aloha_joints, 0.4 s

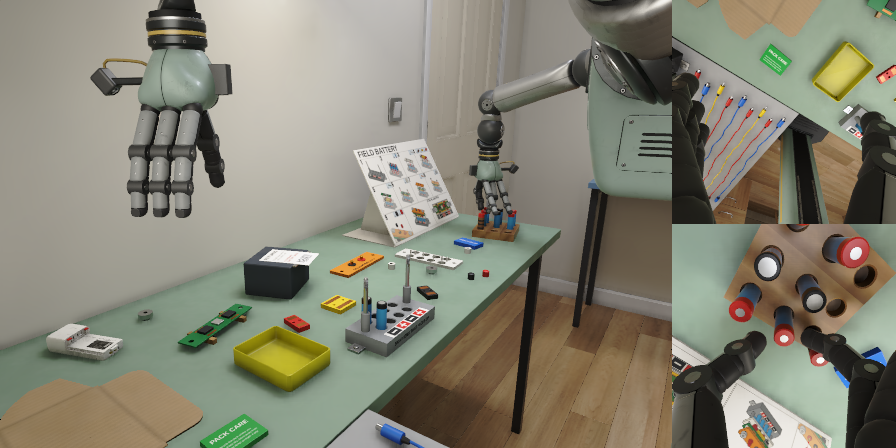R joints 109 84 -129 74 -71 8 -50, 388 -675 82, -1 0 -100, -64 76 0, 28, tips 0 -24 145, 23 100 132, 0 22 146, -23 100 132. L joints 142 49 -141 96 -79 30 -124, 521 398 325, 0 0 -100, 35 -94 0, 126, tips 0 76 145, 23 -74 147, 0 -74 147, -23 -74 147. Torso joints 746. Base. Camera 129 783 428, 46 -85 -27, -88 -47 -1
[2.474, 0.850, -2.463, 1.678, -1.376, 0.530, -2.161, 1.00, 0.000, 0.076, 0.145, 0.023, -0.074, 0.147, 0.000, -0.074, 0.147, -0.023, -0.074, 0.147, 1.895, 1.463, -2.253, 1.288, -1.235, 0.131, -0.865, 0.22, 0.000, -0.024, 0.145, 0.023, 0.100, 0.132, 0.000, 0.022, 0.146, -0.023, 0.100, 0.132, 0.746, 0.000, 0.000, 0.000]

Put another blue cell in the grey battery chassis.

[2.473, 0.849, -2.463, 1.678, -1.376, 0.530, -2.161, 1.00, 0.000, 0.076, 0.145, 0.023, -0.074, 0.147, 0.000, -0.074, 0.147, -0.023, -0.074, 0.147, 1.874, 1.460, -2.257, 1.293, -1.206, 0.129, -0.854, 0.22, 0.000, -0.024, 0.145, 0.023, 0.103, 0.128, 0.000, 0.021, 0.146, -0.023, 0.103, 0.128, 0.746, 0.000, 0.000, 0.000]
